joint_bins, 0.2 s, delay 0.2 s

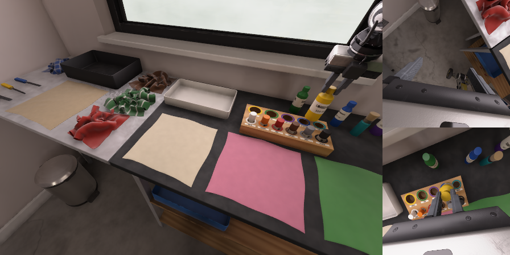R joints 94 73 -83 84 -101 91 47, 482 -497 181, 21 -16 -96, -59 -81 1, 21. L joints 104 107 -81 127 93 -98 -150, 294 441 208, 25 5 -97, 17 -99 0, 110. Torso joints 443. Base. Head -8 45. Camera 121 -11 439, 70 -10 -71, -14 -99 0

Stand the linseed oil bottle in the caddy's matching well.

135 111 118 123 133 125 134 35 129 127 129 128 129 126 128 255 126 128 128 128 128 128
